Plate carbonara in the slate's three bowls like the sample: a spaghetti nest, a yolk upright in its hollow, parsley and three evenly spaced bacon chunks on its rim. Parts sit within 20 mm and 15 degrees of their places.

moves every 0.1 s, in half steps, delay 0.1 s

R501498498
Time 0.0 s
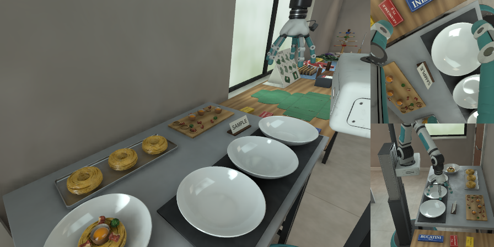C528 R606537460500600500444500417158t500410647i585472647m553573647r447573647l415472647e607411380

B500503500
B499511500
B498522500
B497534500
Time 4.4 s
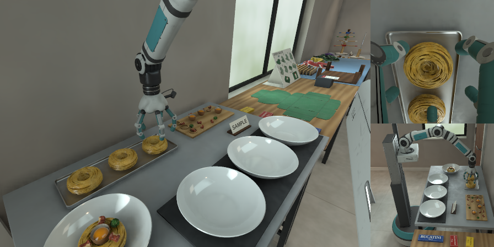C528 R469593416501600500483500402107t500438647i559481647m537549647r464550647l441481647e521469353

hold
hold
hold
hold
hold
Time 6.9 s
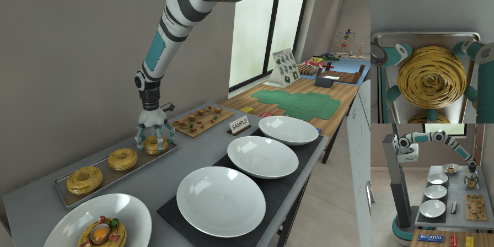C528 R468606416500600500483500401099t500443647i556482647m534547647r466546647l444482647e519479354

Rt500505500i495502500m497496500r501500500l505502500
Rt500499500i495501500m500500499l500500499
Rt500502499i497501499m498497499r502497499l503501499
Rt500506499i493502499m495493499r505492499l508502499
R503486499i492502499m495492499r506492499
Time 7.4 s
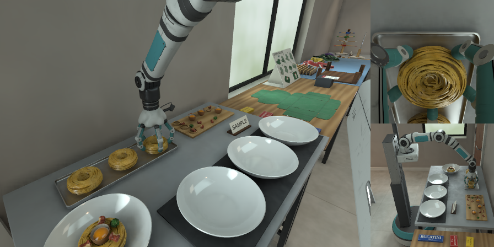C528 R468606416500600500483500402095t500445647i552483647m532545646r467545647l447483646e519479354

R503462499
R509440501i492503499
R522430500500502500500m495494499
R548434503500508500500r504494499
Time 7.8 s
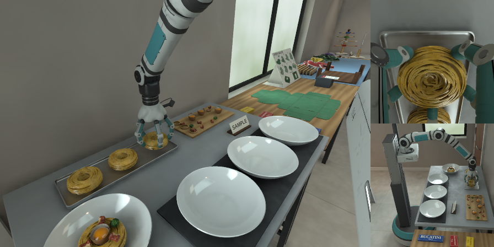C528 R469597416500600501483501402092t500446647i551483647m532544646r468544647l448483647e521470353

R581446509500516500500l508502499
R606464511498522499500
R613480511498524499500
R613492511500526500500
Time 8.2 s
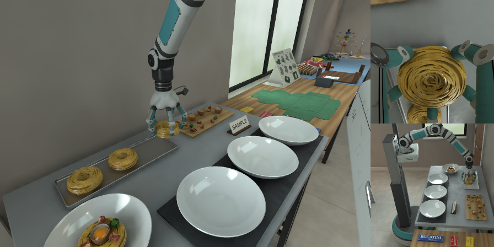C528 R486588418500600500470500404092t500446647i551483647m532544646r468544647l448483647e531456355

R613496511500528500500
R616498510500528500500
R616498510498526499500
R614498509498526499500
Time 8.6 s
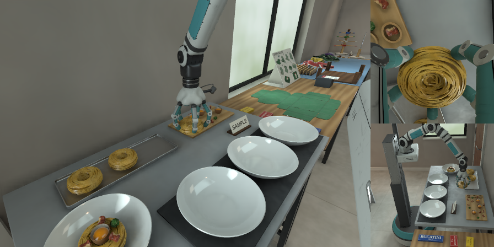C528 R510588421499600500452500412092t500446647i551483647m532544646r468544647l448483646e543450358

R613498511500528500500
R613496511501528498500
R614496509501528498500
R614498509501526498500
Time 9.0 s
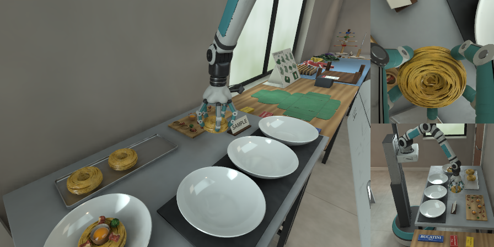C528 R532587423500600500437500422092t500446647i551483647m532544646r468544647l448483646e552447359

R614498509500526500500
R614498509500528500500
R613496511500528500500
R613496511499528497500
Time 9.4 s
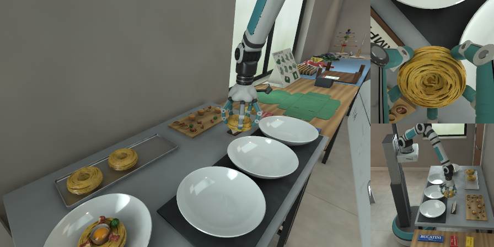C528 R556588425499600500423500436092t500446647i551483647m532544646r468544647l448483646e565446361

R614498509499526497500
R614498509500526500500
R613498508500526500500
R610500509501524498500
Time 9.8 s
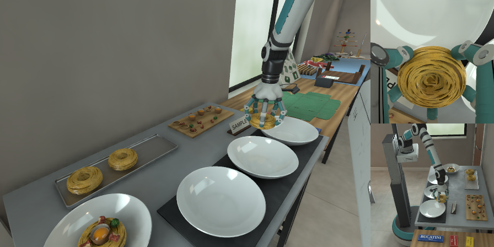C528 R580588428499600500412499453092t500446647i551483647m532544646r468544647l448483646e578447363

R603504509501518498500
R583508505501510498500
R558512503
R532510502
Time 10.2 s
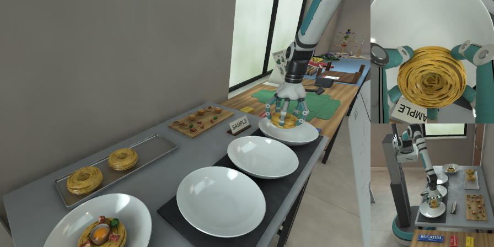C528 R603589430500600500406500466092t500446647i551483647m532544646r468544647l448483646e590451363

R511504498500500500500
R501498498
hold
hold
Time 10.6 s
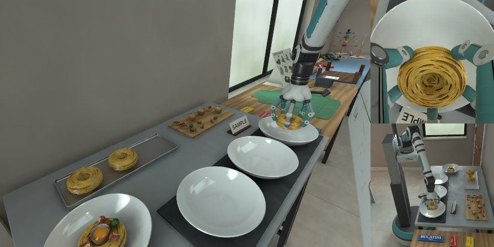C528 R606591431500600500406500466092t500446647i551483647m532544646r468544647l448483646e591452364

hold
hold
R498498496
hold
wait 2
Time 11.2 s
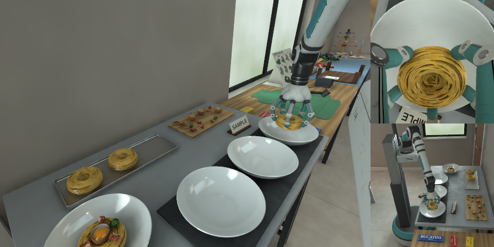C528 R605591430500600500406500466092t500446647i551483647m532544646r468544647l448483646e591452364

R498524499
R498550499
R499556497
R501540498
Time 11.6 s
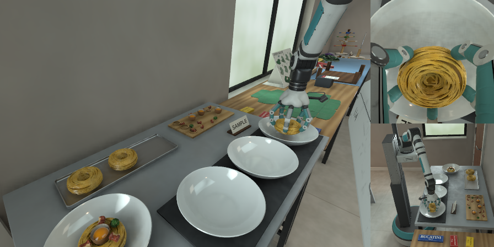C528 R605599430500600500406500465092t500446647i551483647m532544646r468544647l448483646e592458367

R499526497
R499518497
R499508497
hold
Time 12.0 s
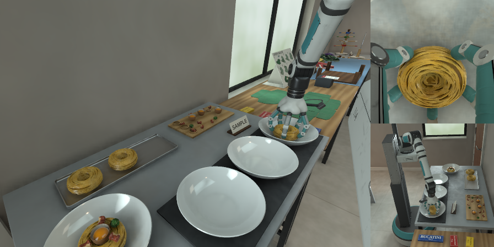C528 R605604430500600500406500466092t500446647i551483647m532544646r468544647l448483646e592461368

hold
Rt500503500i496501500m498497500r502497500l504502500
Rt500501500i500500501m500500501r500500501l500500501
Rt500499500i501500500m500501500r500501500l499500500
Rm500501500r500501500
